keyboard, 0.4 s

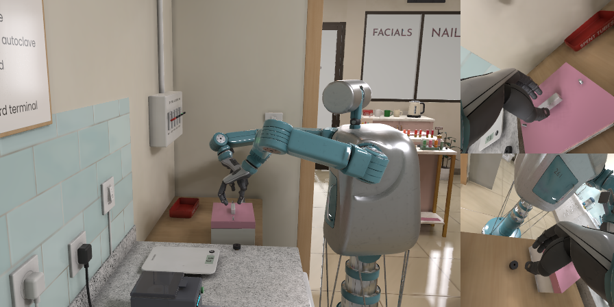R 38 511 1732, 0 100 -1, 73 -1 -69, 34, tips 15 22 124, 21 71 125, 4 71 125. L 14 500 1537, 0 100 0, 100 0 1, 34, tips 15 -22 124, 22 -71 125, 4 -72 125. Base. Camera 1508, 0 20 98, 100 -1 0

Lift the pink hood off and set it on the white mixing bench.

R> x1 L> d1 f15 w2 x10 thumb 0 -7 -1 index 0 5 0 middle 0 4 0
